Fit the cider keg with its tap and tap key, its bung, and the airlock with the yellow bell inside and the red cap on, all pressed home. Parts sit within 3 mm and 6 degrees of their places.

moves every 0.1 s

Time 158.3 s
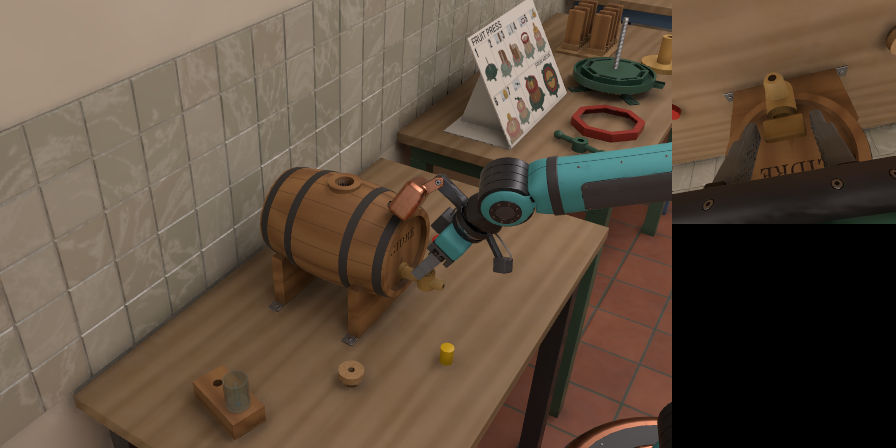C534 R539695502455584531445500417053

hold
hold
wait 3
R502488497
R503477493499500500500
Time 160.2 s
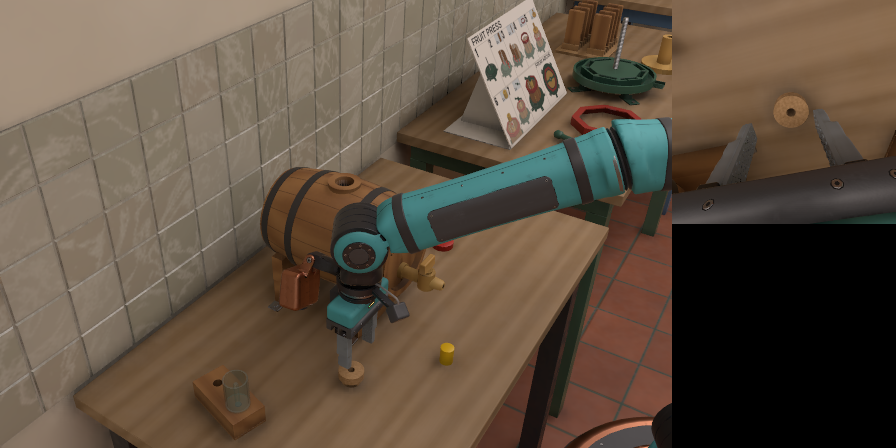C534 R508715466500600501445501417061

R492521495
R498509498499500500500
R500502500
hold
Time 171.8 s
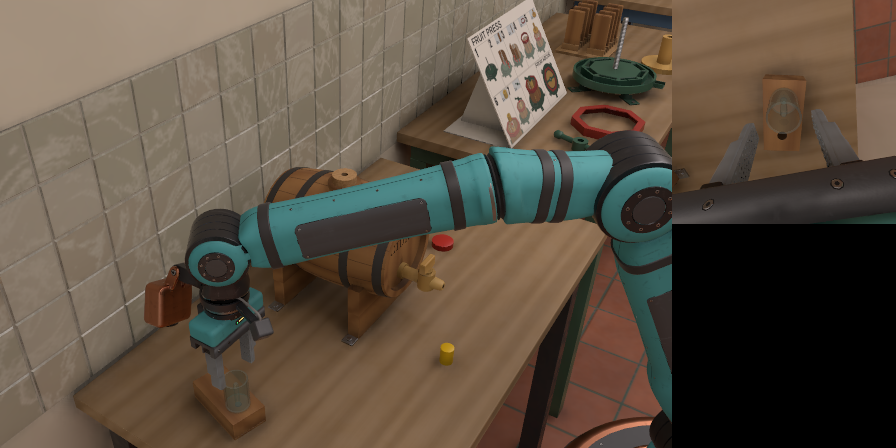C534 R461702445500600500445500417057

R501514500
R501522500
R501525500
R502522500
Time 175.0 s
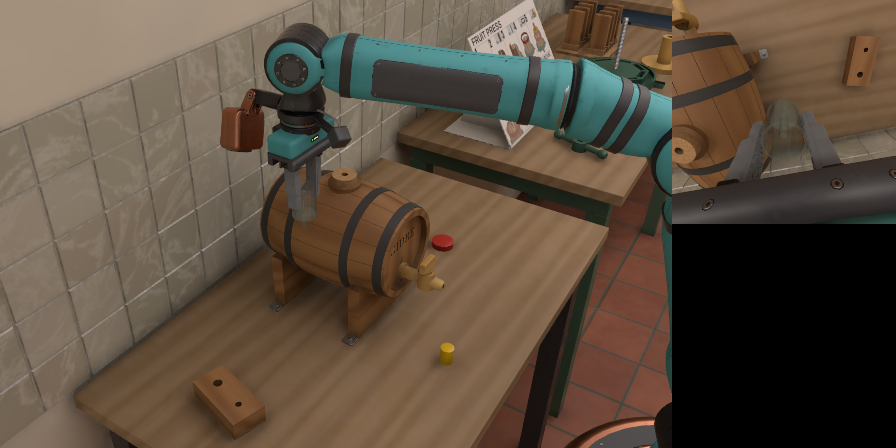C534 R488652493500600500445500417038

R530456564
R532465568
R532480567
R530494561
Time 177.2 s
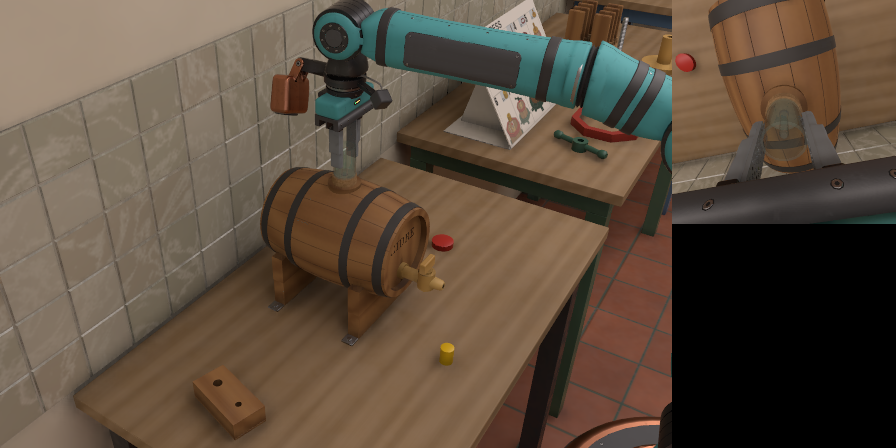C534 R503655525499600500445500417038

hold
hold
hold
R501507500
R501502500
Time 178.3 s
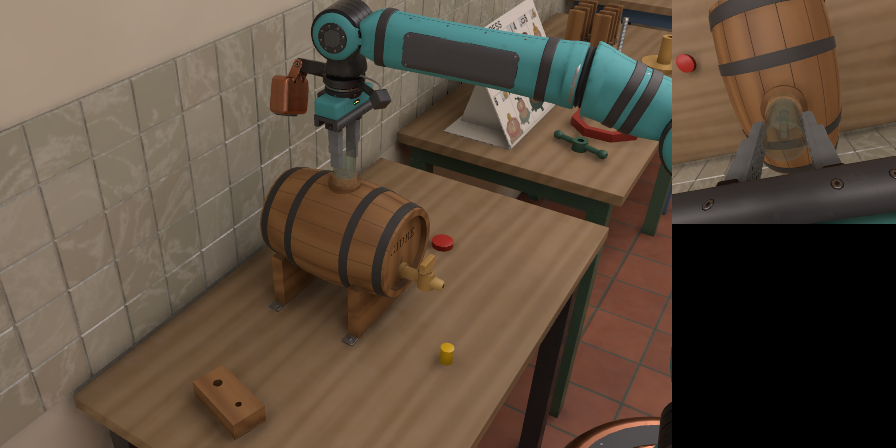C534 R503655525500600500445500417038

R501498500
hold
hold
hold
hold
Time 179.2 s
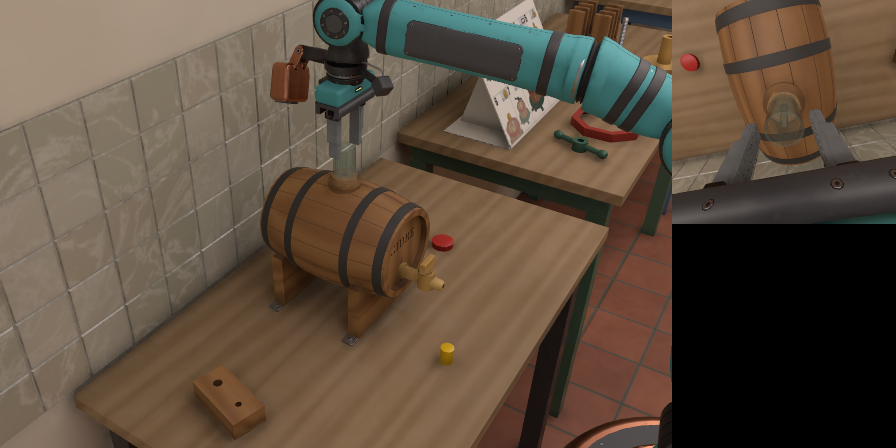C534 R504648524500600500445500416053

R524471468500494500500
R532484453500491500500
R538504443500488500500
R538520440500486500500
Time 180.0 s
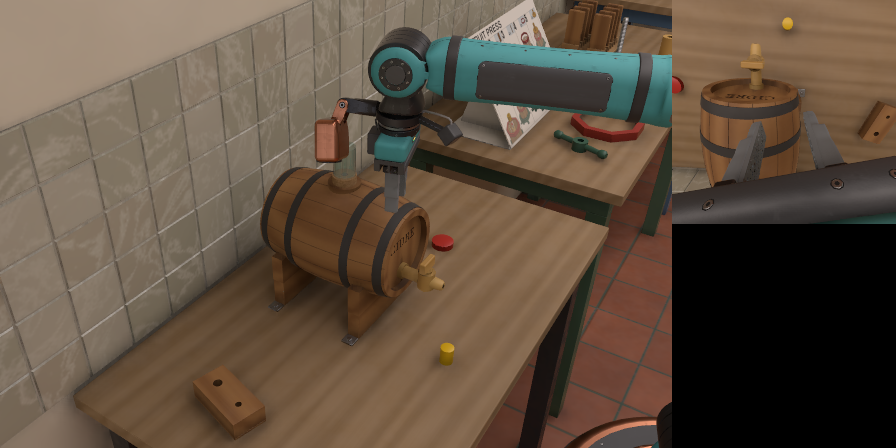C534 R525659492500600501473501404041

R533562466499481501500
R532565470499481501500
R532567475500481500500
R531569479500481500500
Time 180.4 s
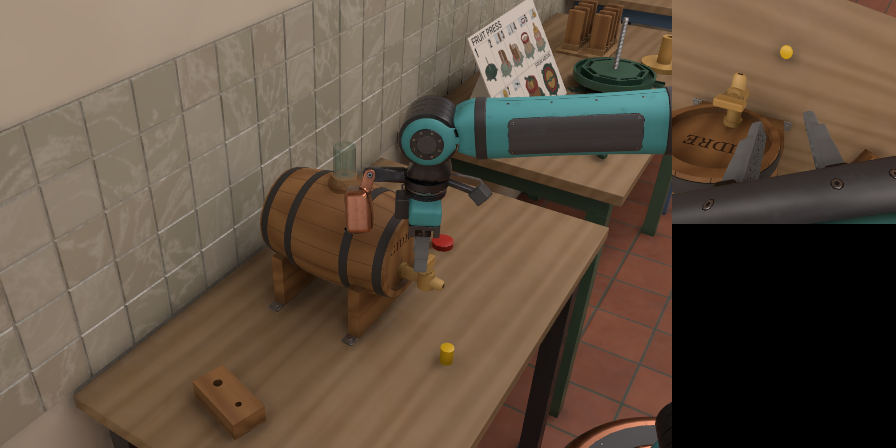C534 R535681482500600500495500400041

R531570484500482500500
R531571487499484500500
R528567491499486500500
R524562493500489500500
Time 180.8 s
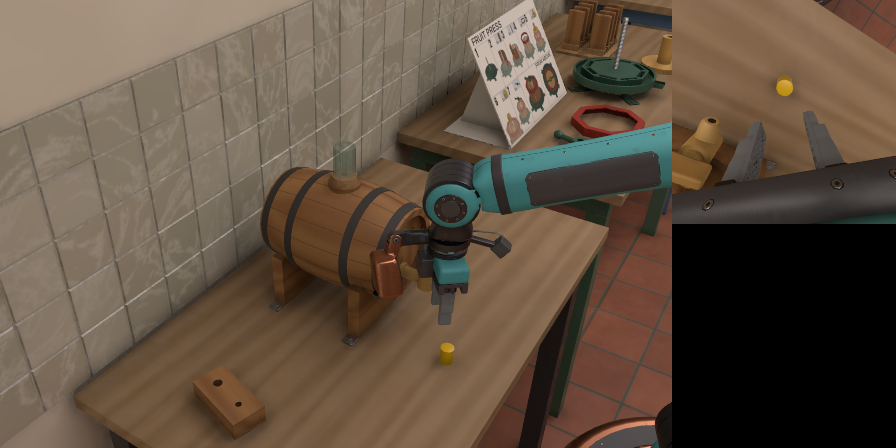C534 R545704478500600500513500401041

R517550496500492500500
R512537498500495500500
R506521499500497500500
hold
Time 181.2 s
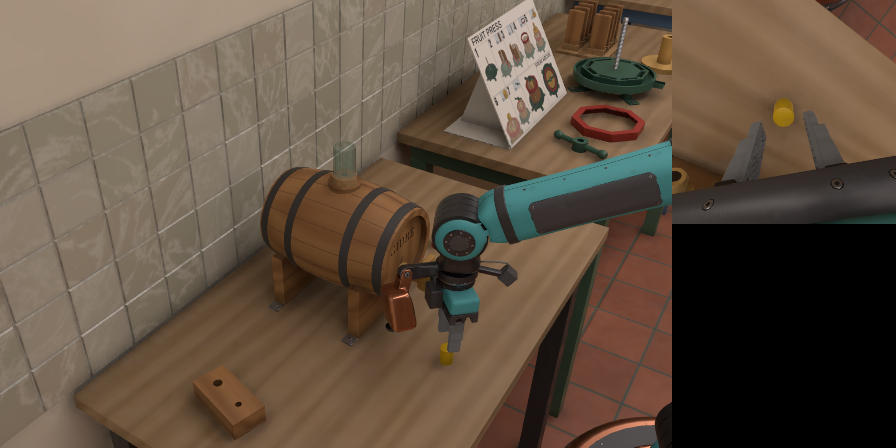C534 R548717478500600500520500402041

hold
R501499500
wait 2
R500505500
R500511501
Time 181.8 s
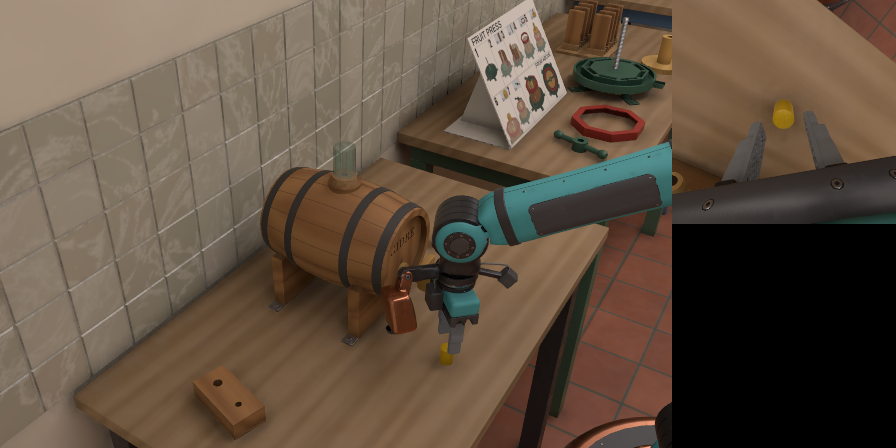C534 R548718478500600500520500402041

R500514501
R501512500
R501507500
hold
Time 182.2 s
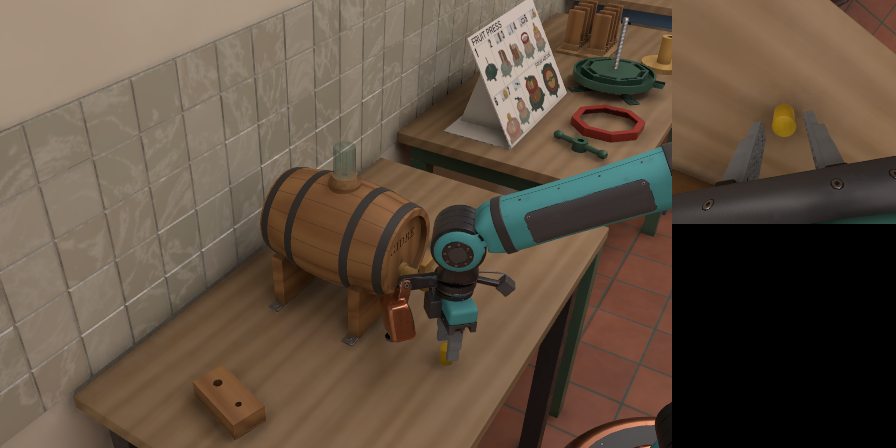C534 R548722478500600500520500402041

hold
R501499500500500500481
hold
hold
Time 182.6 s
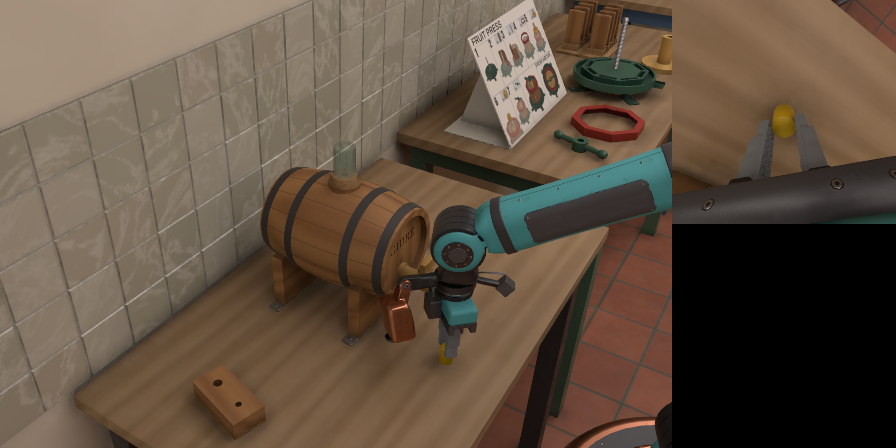C534 R548722478500600500520500402023

hold
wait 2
R499487499
R496473499
R491453499
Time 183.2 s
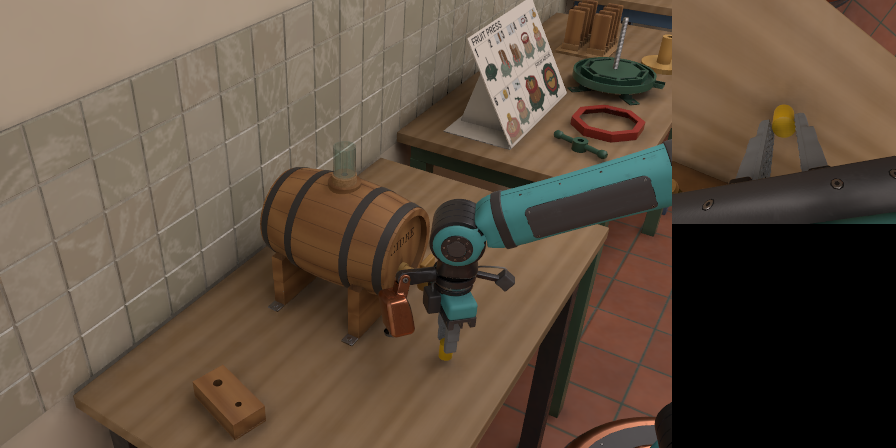C534 R547717478500600500520500402023

R485439499
R479429501
R476424503
R473423506
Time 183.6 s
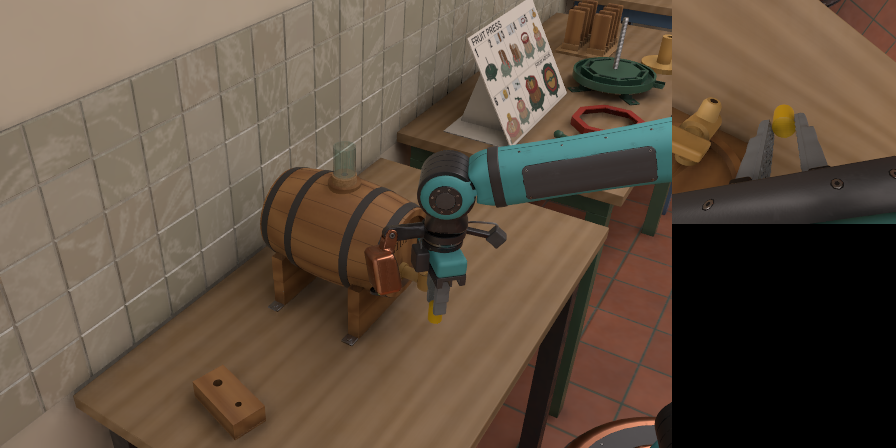C534 R540695478500600500520500402023

R472423509
R471425512
R470425516
R469427520
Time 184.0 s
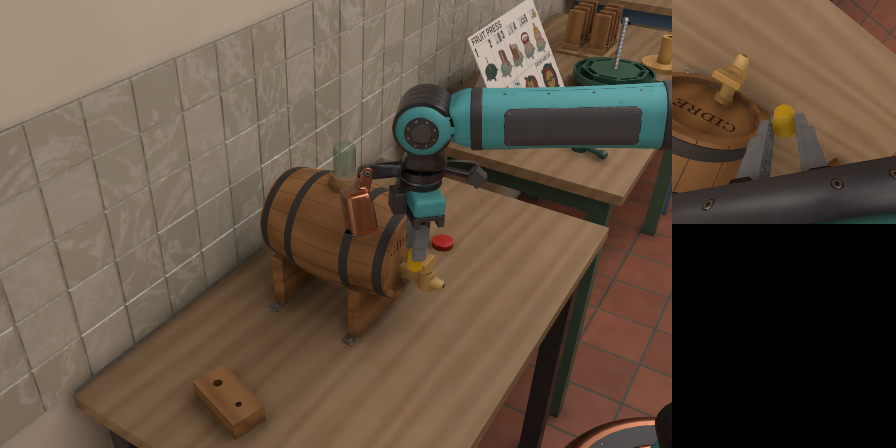C534 R530670482500600500520500402023

R468429524
R468432529
R468435534
R467440541
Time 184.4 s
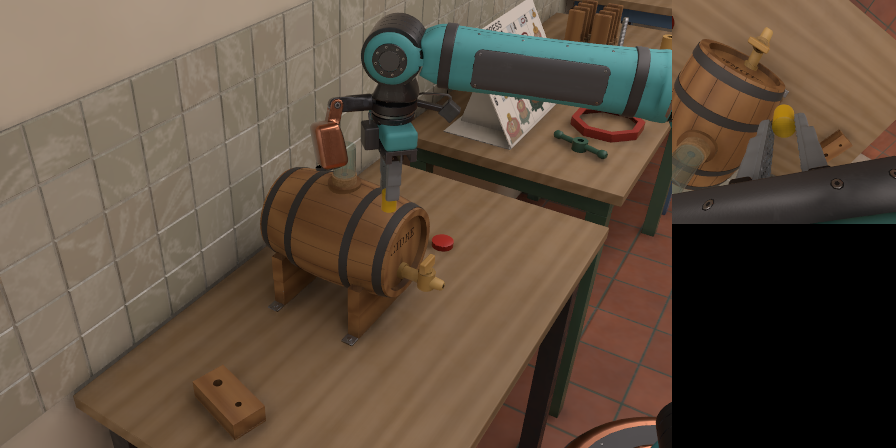C534 R520648492500600500520500402023

R467445547
R467454555
R469464562
R473481564
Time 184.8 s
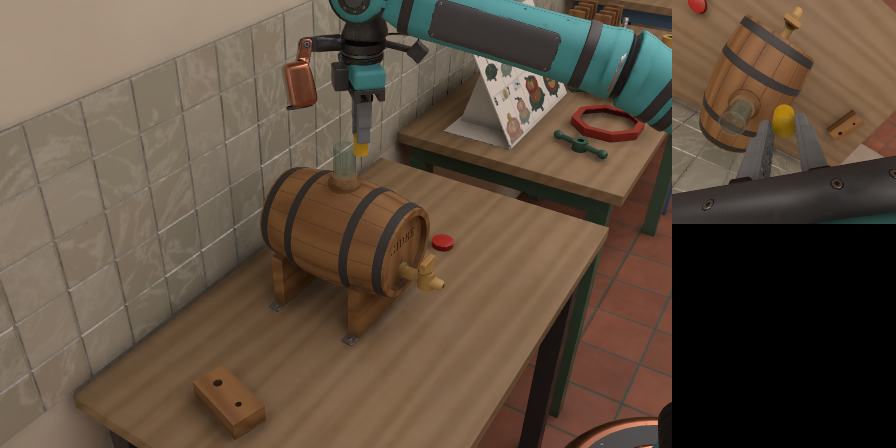C534 R509633509500600500520500402023

R479497561
R486511547
R493517532
R498514516
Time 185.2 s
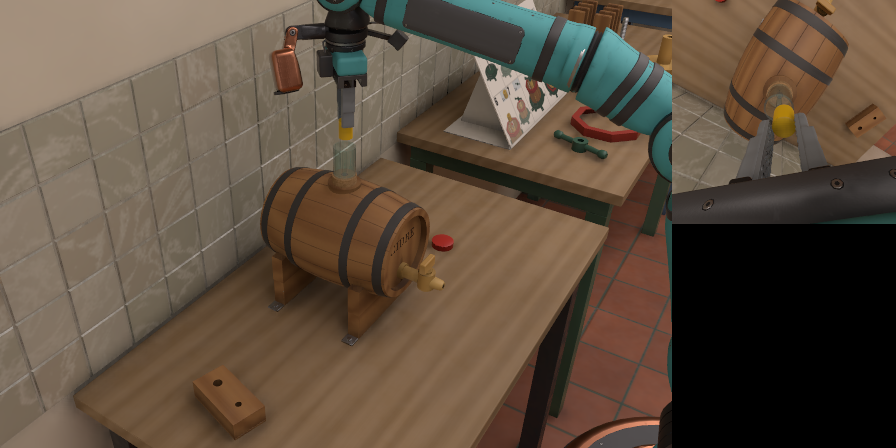C534 R504636524500600500520500402023

hold
hold
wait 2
R501502500
R501506500
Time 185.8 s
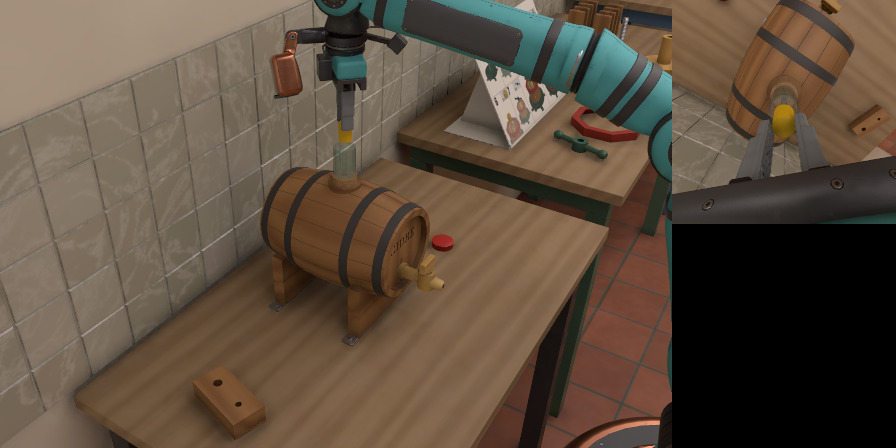C534 R504638525500600500520500402023

R501511500
R501514500
R501516500
R501517500
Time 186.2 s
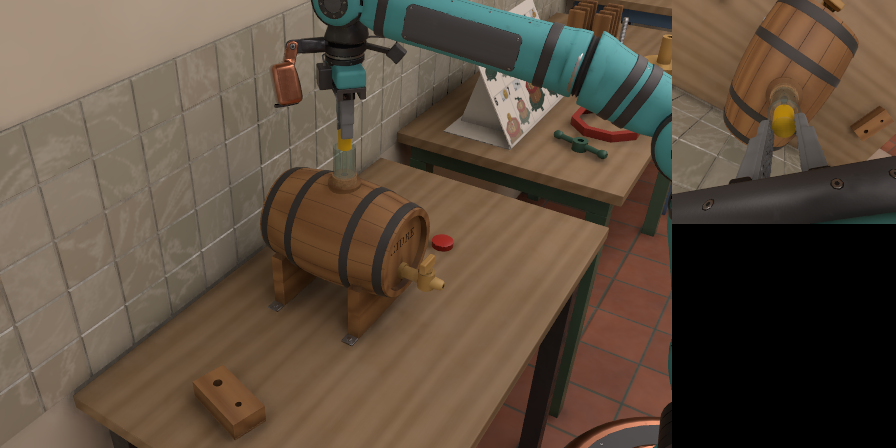C534 R503642525500600500520500402023

R501515500
R501511500
R501506500
hold
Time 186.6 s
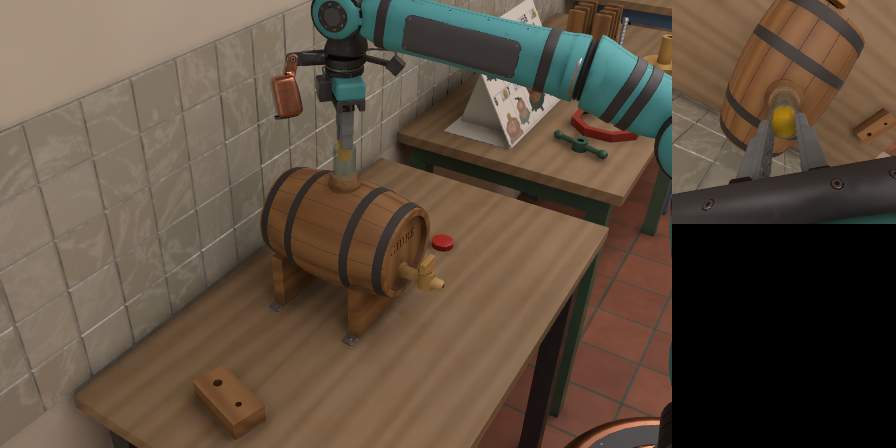C534 R503647525500600500520500402023

hold
hold
R501499500500500500510
hold
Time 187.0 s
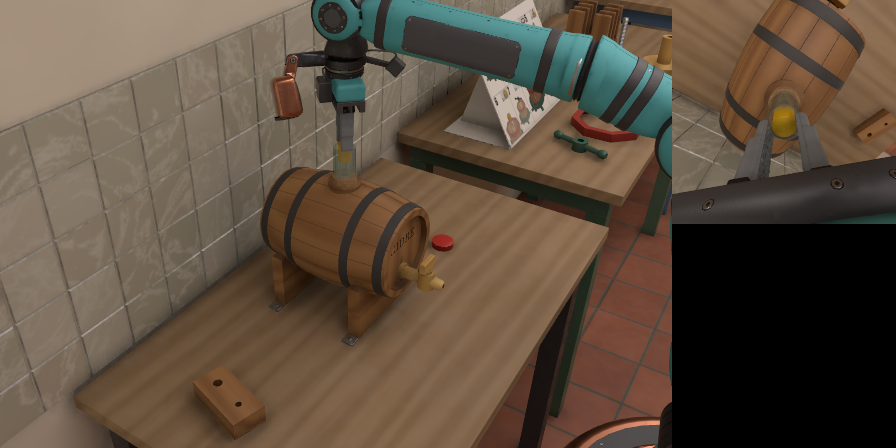C534 R503647525500600500520500402033

hold
hold
hold
hold
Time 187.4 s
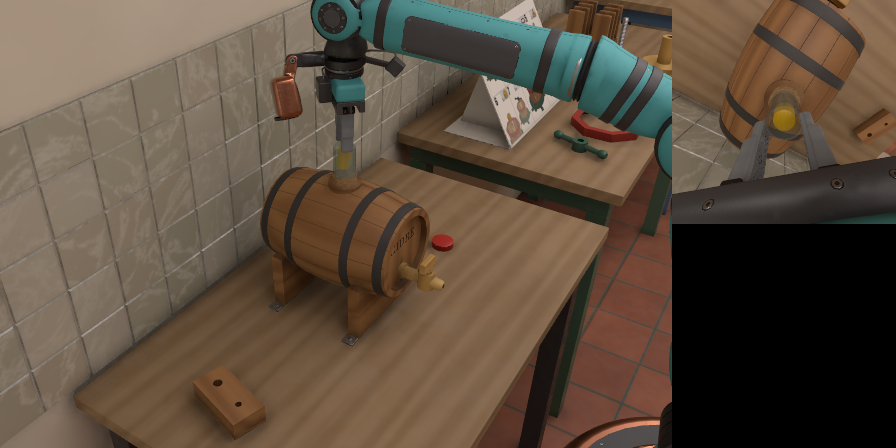C534 R503647525500600500520500402033

hold
hold
hold
hold
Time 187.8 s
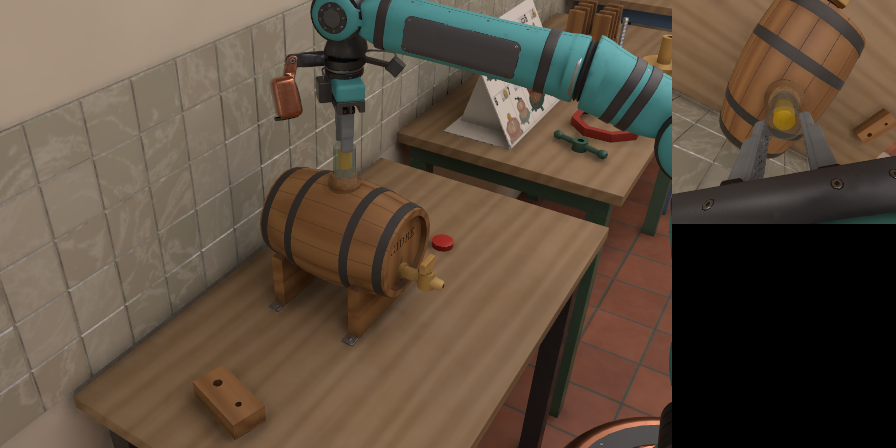C534 R503647525500600500520500402033

hold
hold
hold
hold
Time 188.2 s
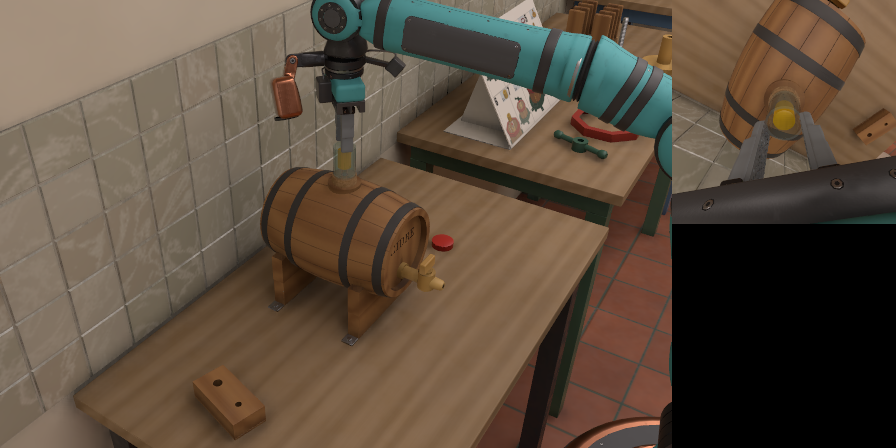C534 R503647525500600500520500402033

hold
hold
R508492505
R516486511500500500531
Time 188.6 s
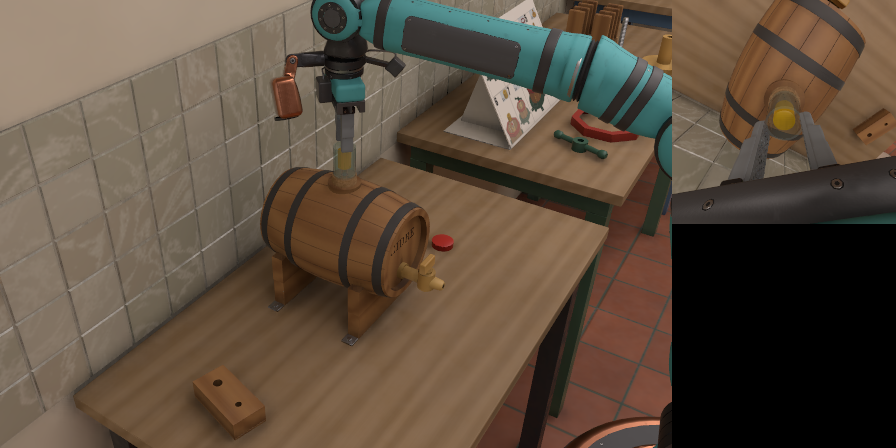C534 R504647526500600500520500402033

R531489523500501500500
R545498534
R555512542500502501500
R559524546500503501500
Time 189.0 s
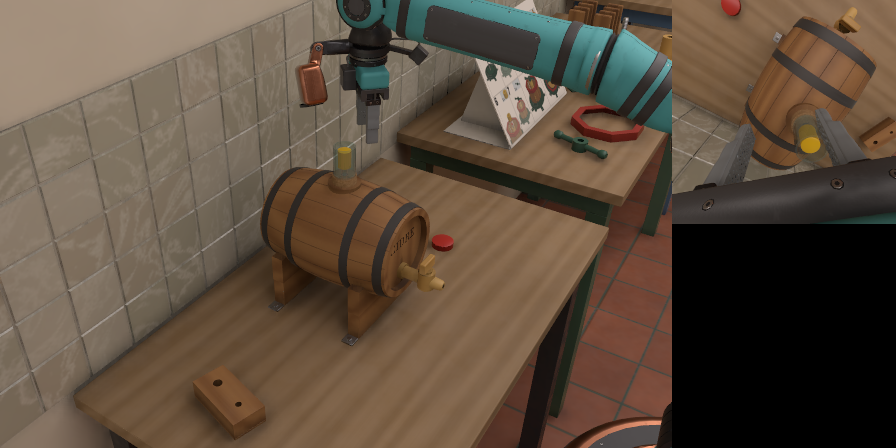C534 R516646535500600500519500402064

R558535544500504501500
R555543542500504500500
R551550539500504500500
R548556537
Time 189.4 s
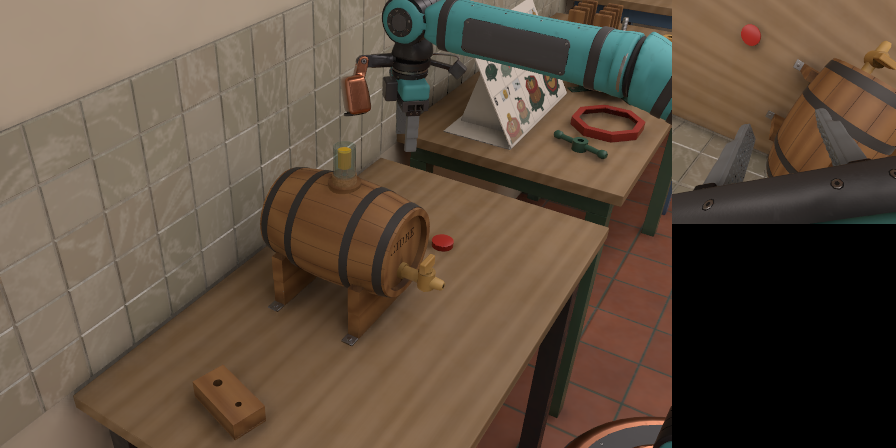C534 R534659549499600499514499401064

R544561533501503500500
R540565529501503500500
R535568525501504499500
R531571521501504499500
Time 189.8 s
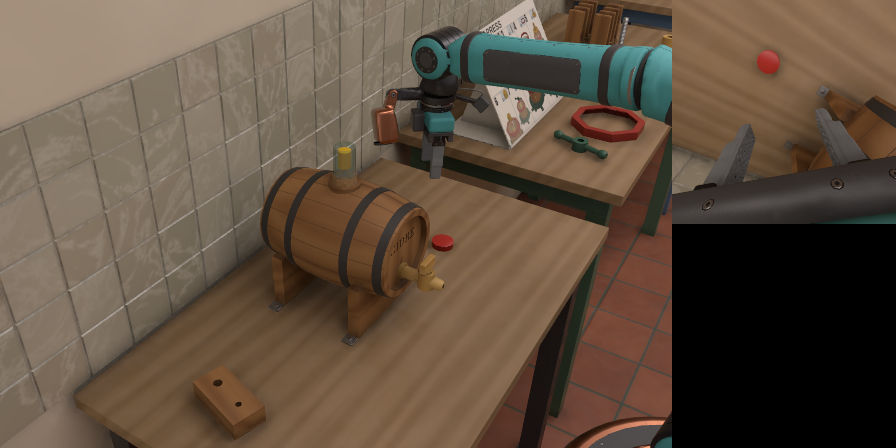C534 R547680560499600499511500401064

R526574517
R522576512500503500500
R517573508
R512567504
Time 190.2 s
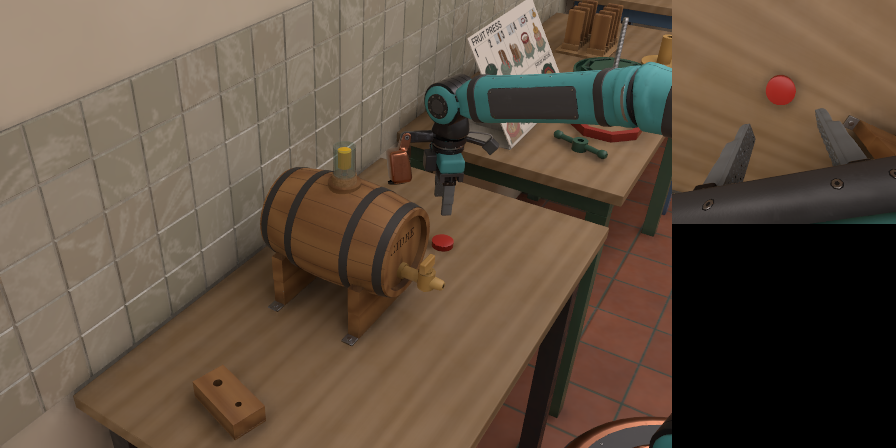C534 R555705565500600499507499400064

R507554501
R504540500
R502523499
R501510499501500500500
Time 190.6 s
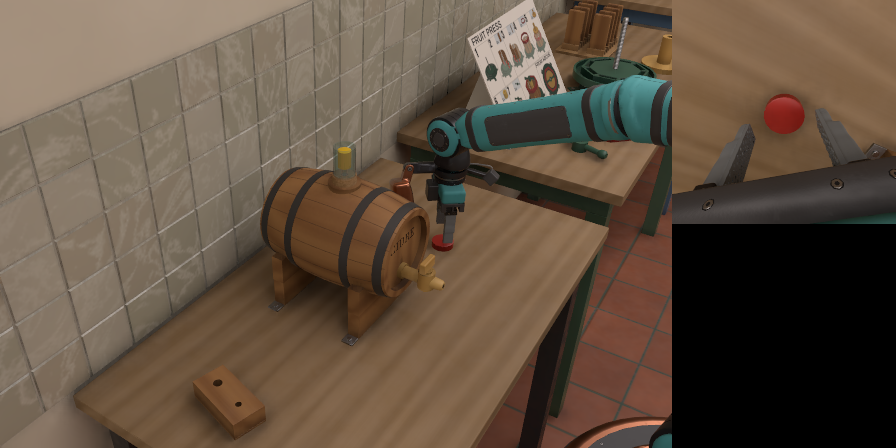C534 R557721565500600499507499400064

hold
R500499499
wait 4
R500499499
hold
hold
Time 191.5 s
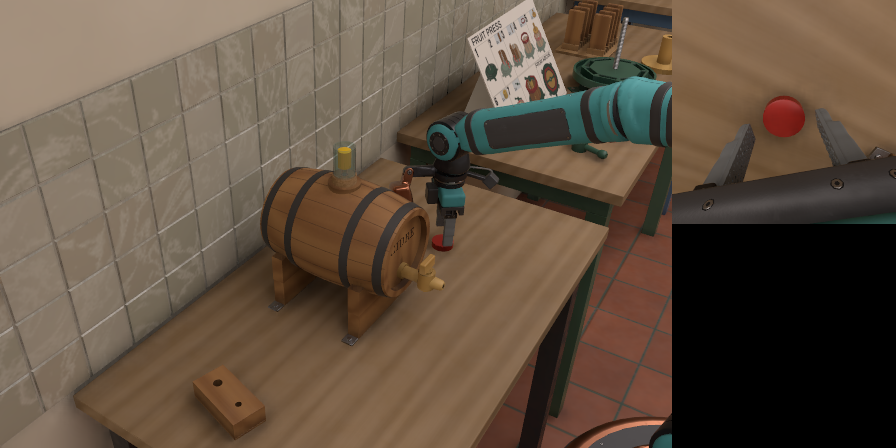C534 R557722565500600500507500400064

R499507499
R499514500
R499518500
R499516500
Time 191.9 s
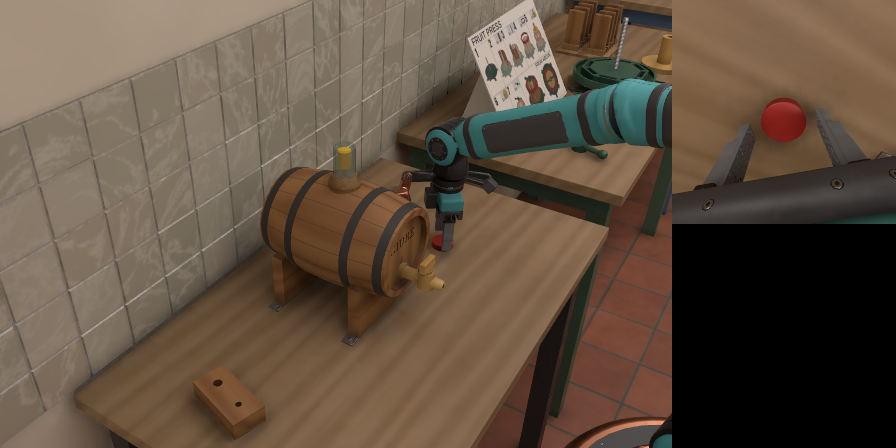C534 R556726565500600500507500400064

R500510499
hold
hold
R501499499500500500460
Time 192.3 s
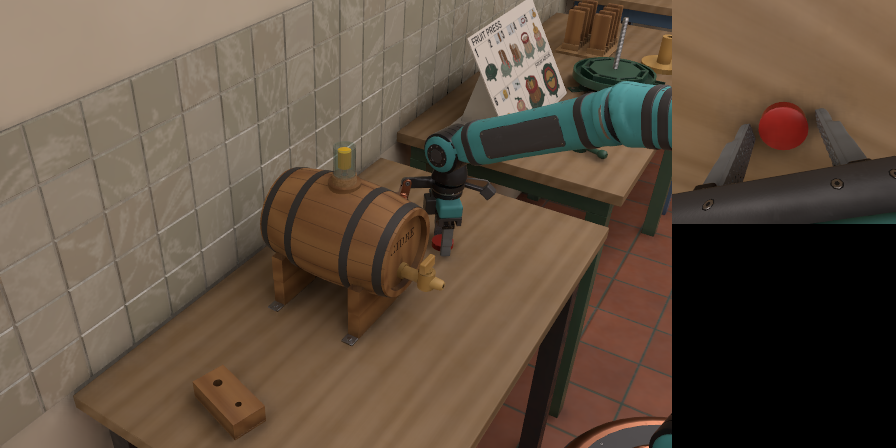C534 R556728565500600500507500400064

R501499499500500500460
R500499500500500500460
R500499500500500500490
R500499500500500500490
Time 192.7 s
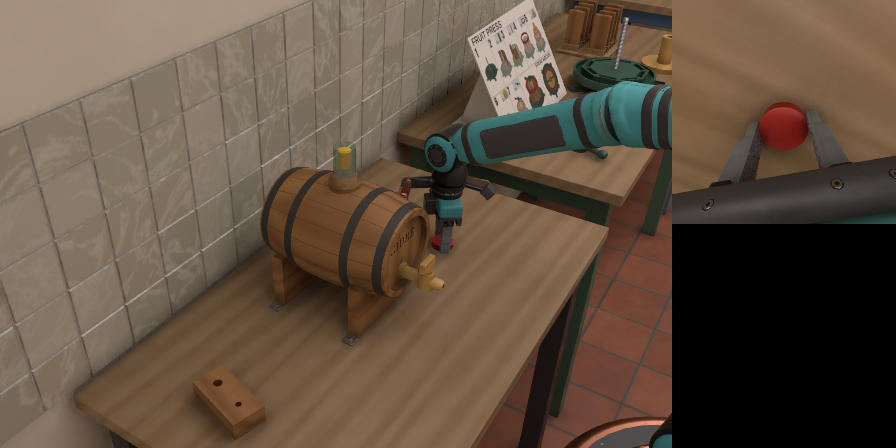C534 R556728565500600500507500400046

R501499499500500500490
hold
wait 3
R500487500
R499472500
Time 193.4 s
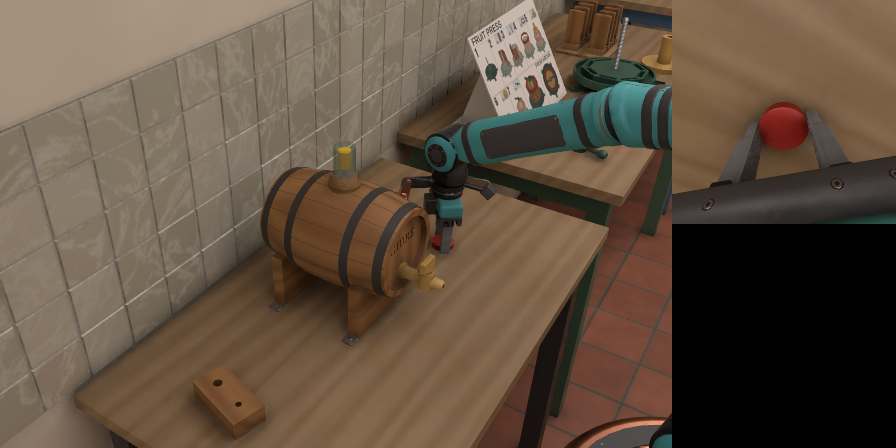C534 R556728565500600500507500400046

R496451501
R493436501
R489425499
R486420497500500499500
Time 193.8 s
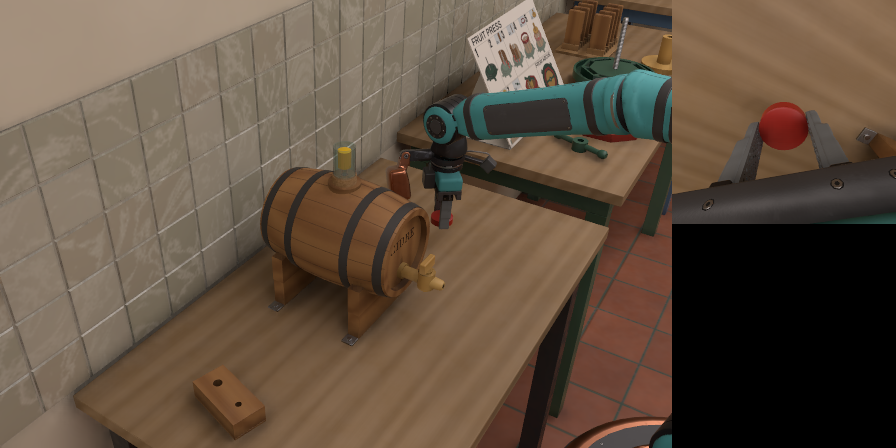C534 R554710566500600500507500400046

R483419493
R480420490
R477422485
R475424481
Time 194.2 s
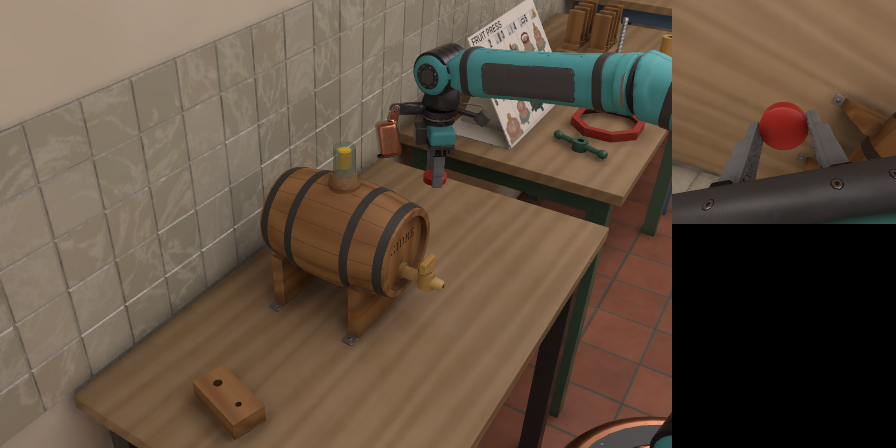C534 R548684563501600500507500400046

R471426476
R468429472
R464432468
R461436464
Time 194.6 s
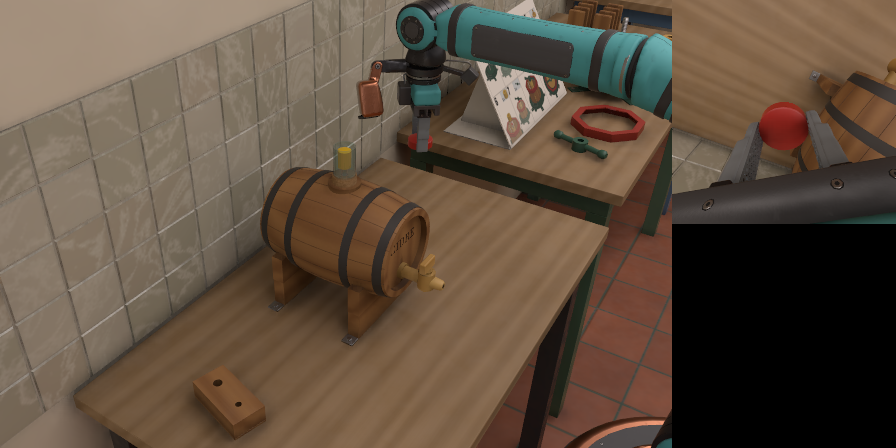C534 R538660555501600500507500400046

R457442460
R453448456
R448458452500500501500
R445469450
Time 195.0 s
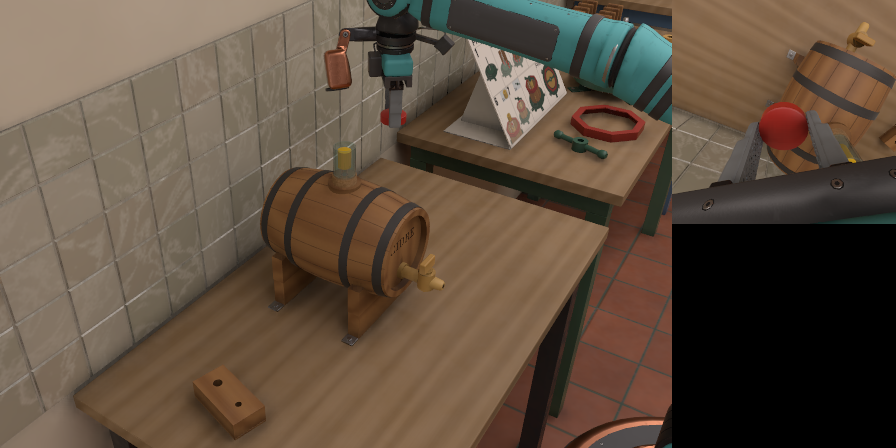C534 R523642542501600500507500400046

R446486451
R450502457
R463515469
R476520481499500501500
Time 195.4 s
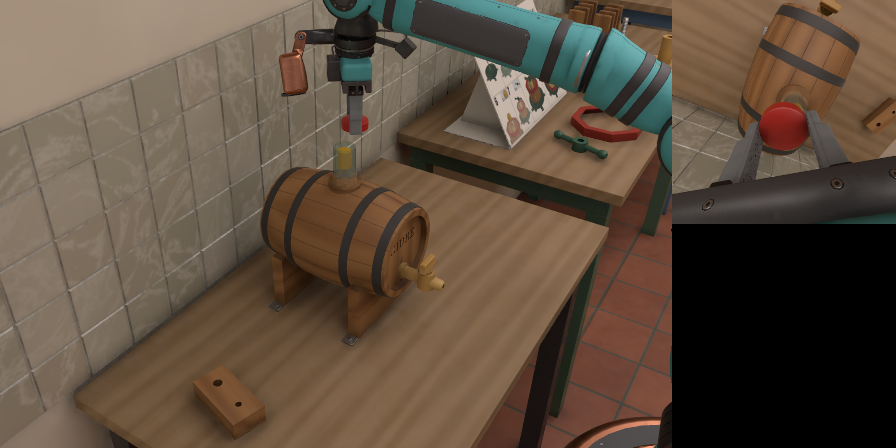C534 R506640527501600501507501400046

R490515491
R497508497
hold
hold
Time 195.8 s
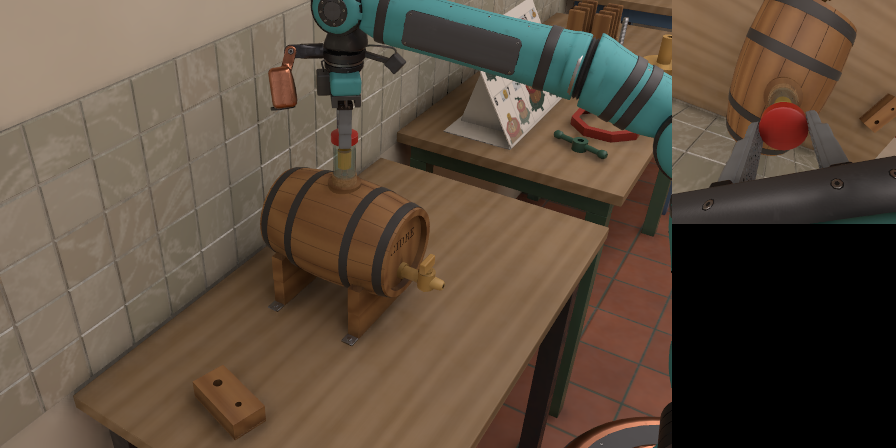C534 R503644525500600500507500400046

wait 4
R502499500
hold
hold
R502501500
R502505500
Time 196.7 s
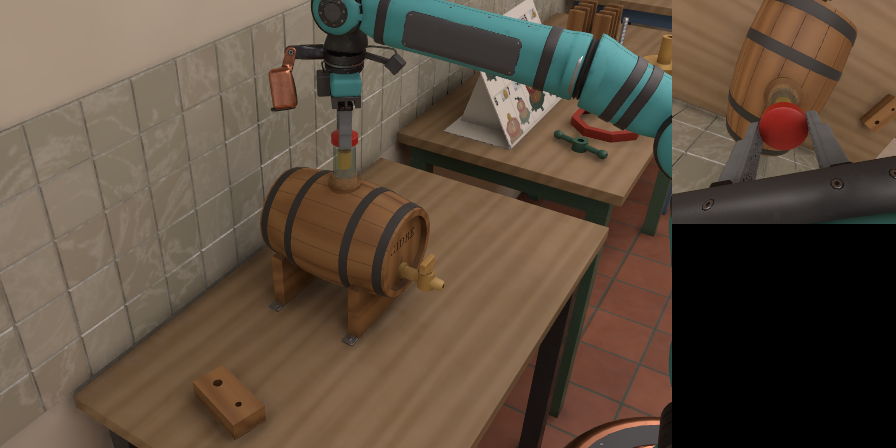C534 R503645525500600500507500400046

R502509500
R502511500
R501512500
R501512500
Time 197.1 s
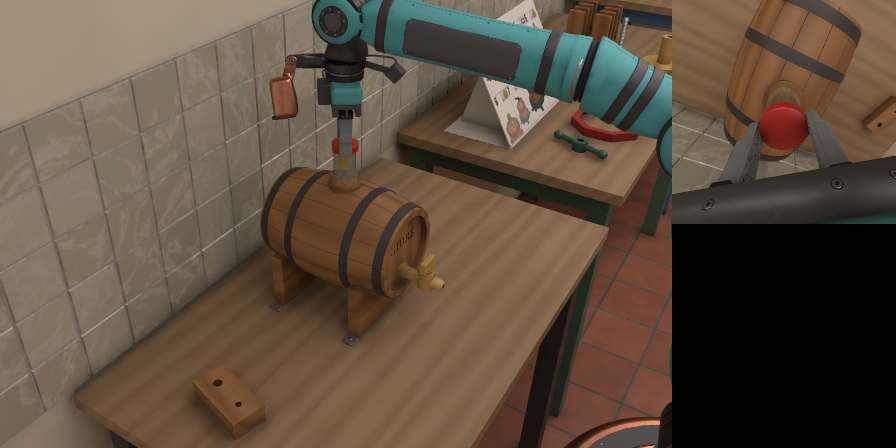C534 R503649525500600500507500400046

R500513501
R501512501
R500513501
hold
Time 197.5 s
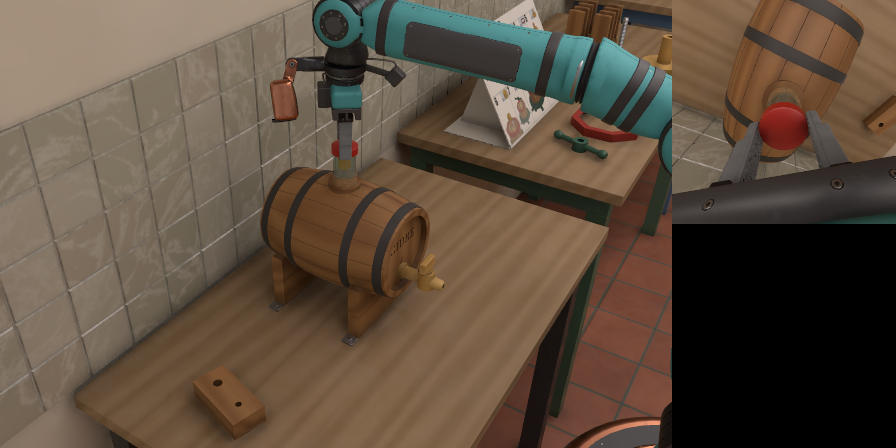C534 R503650525499600500507500400046

hold
R501507500
R501502500
R502499500
R502497500
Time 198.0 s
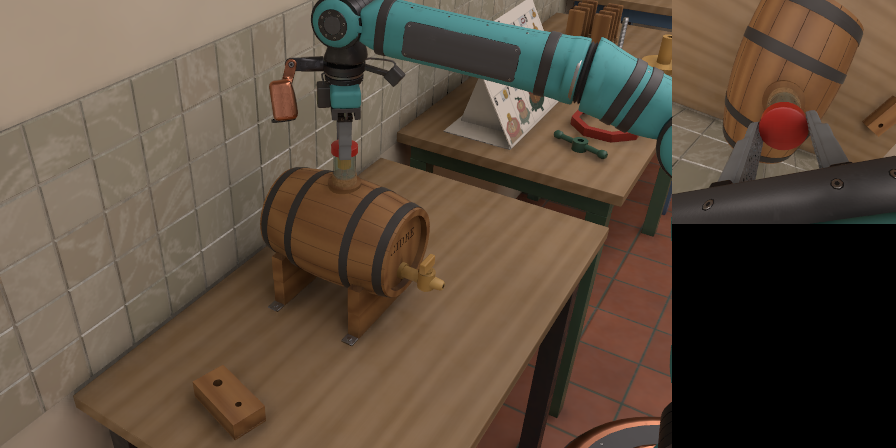C534 R503650525500600500507500400046

R502496500
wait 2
R502497500
R501498500500500500514
R501499500
hold
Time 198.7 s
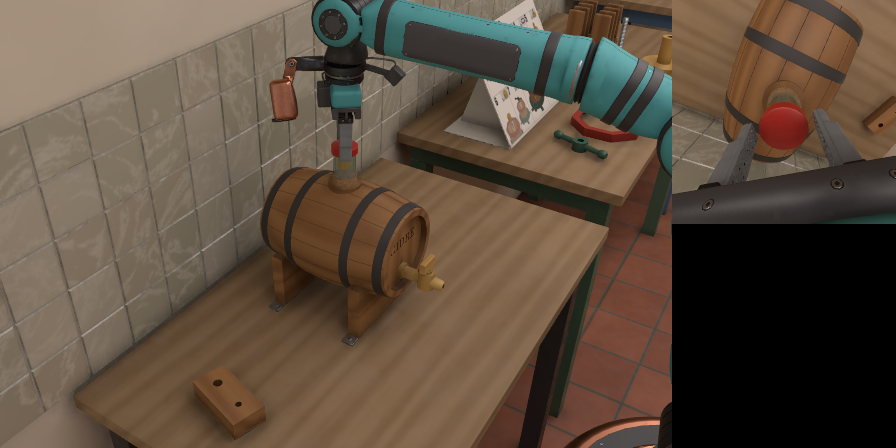C534 R503650525500600500507500400060

hold
R502497500
R503487500
R505474499
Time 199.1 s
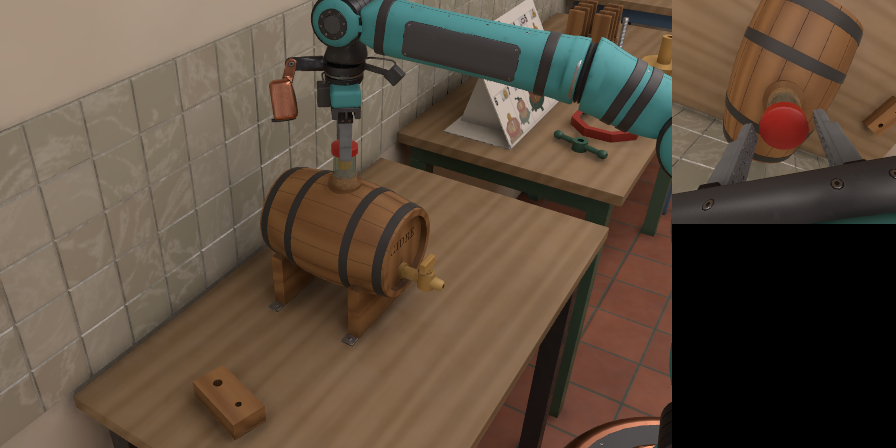C534 R503649525500600500507500400060

R512459495
R521450490500500500524
R533452485
R541461482
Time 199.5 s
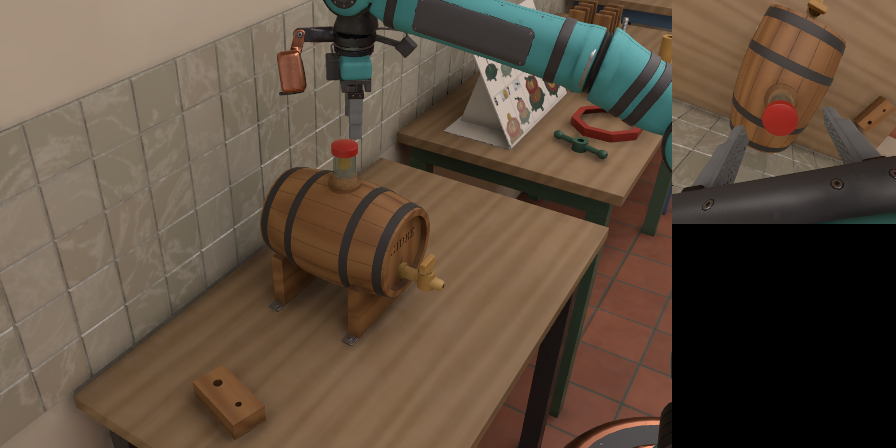C534 R508635523500600500507500400084

R540475483
R532486486
R520493491
hold
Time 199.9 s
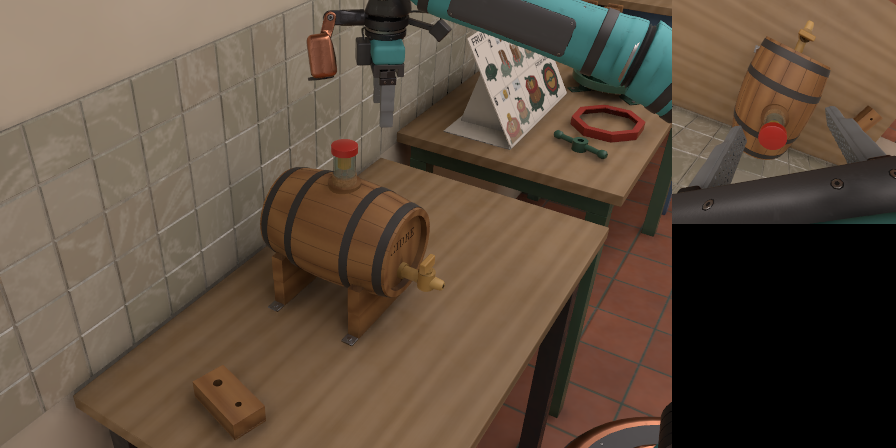C534 R520629518500600500507500400084

hold
hold
hold
hold
